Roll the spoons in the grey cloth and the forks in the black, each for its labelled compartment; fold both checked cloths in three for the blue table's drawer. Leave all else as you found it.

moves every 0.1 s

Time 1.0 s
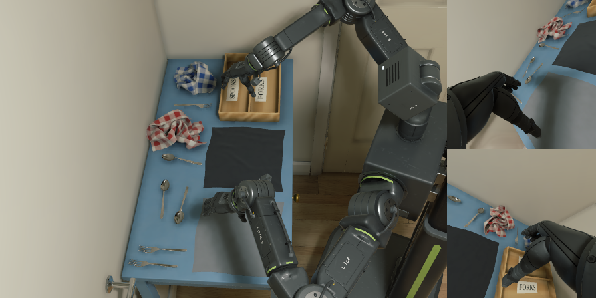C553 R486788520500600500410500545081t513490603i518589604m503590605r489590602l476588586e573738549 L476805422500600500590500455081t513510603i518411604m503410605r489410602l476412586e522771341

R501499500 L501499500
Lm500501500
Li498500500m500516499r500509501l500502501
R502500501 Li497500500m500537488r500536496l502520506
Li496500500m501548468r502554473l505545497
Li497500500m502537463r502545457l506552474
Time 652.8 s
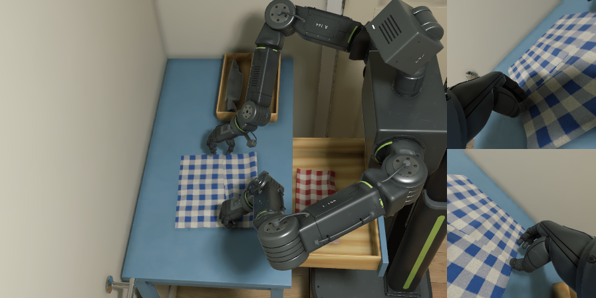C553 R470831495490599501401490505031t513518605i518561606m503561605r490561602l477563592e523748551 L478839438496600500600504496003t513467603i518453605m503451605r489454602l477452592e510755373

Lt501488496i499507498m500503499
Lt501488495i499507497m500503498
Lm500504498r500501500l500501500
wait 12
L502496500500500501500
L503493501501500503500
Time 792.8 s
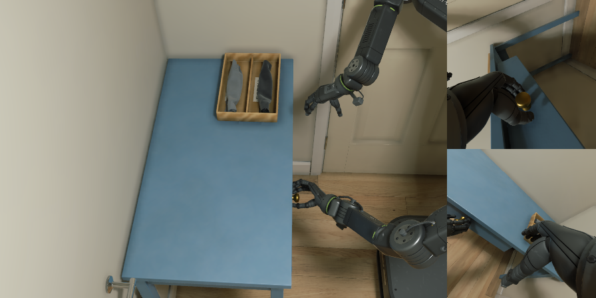C553 R552811512500600500401500516081t513489603i518589604m503590605r489590602l477587586e612736567 L527863467408537508491500400039t512486604i518435605m503435605r489432602l477432592e592797390

hold
hold
hold
L502499500t500503500i500497500m500497500r500497500l500498500
hold
hold
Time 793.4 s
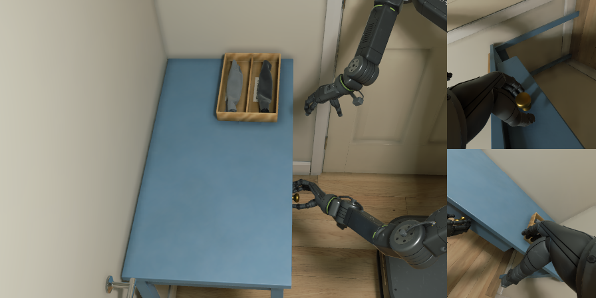C553 R552811512500600500401500516081t513489603i518589604m503590605r489590602l477587586e613736567 L527863467408538508491500400047t512490604i518431605m503430605r489430602l476428592e593797390

hold
Lt501503500i500497500m500497500r500497500l501499500
L502499499
Ll500498500
hold
Lt500504500i500497500m500497500r500497500l500496499
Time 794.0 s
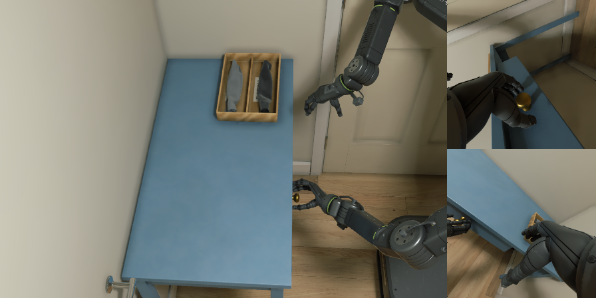C553 R552811512500600500401500516081t513489603i518589604m503590605r489590602l477587586e613736567 L528863467408538508491500400054t513494604i518427605m503427605r489427602l477425592e593798389

L502499500
Lt500505500i500496500m500496500r500495500l500496498
L503499499t500504500i500496500m501496500l500497499e498497501
L505499499t500504500i500496500m501496500r500496500l500496498
L509499498t500504500i500496500m500496500r500496500
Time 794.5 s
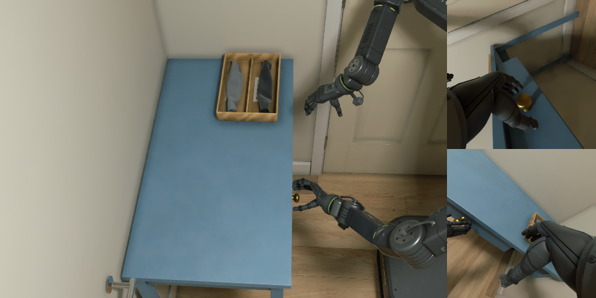C553 R552811512500600500401500516081t513489603i518589604m503590605r489590602l477587586e612736567 L529863467408537508491500400067t513500604i518421605m504421605r489421602l477421590e592797389

L514498498t500504500i500496500m500496500r500496500l500495498
L519498497t500503500i500496500r501496500
L524497498t500504500i500496500m500496500r501496500l499494497
L527497497i500497500
L530494496t500504500i500497500m500496500r500496500l499497498
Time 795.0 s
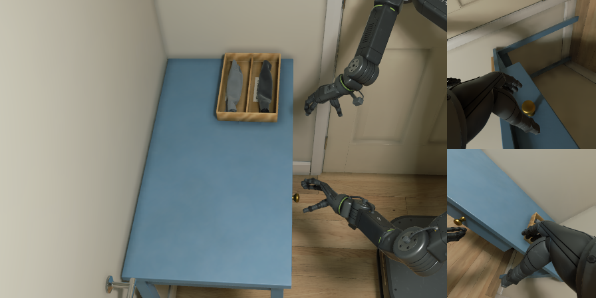C553 R552811512500600500401500516081t513489603i518589604m503590605r489590602l477587586e612736567 L537862466408538508491500400078t513506604i518415605m503416605r490415602l477417588e594797385

L532489493e503496481
L535482489t500503500i500498500m500497500r500497500l499496498e502492476
L537476485
L535474485t500502499i500498499m500497500r500497500l500496498
L529477486
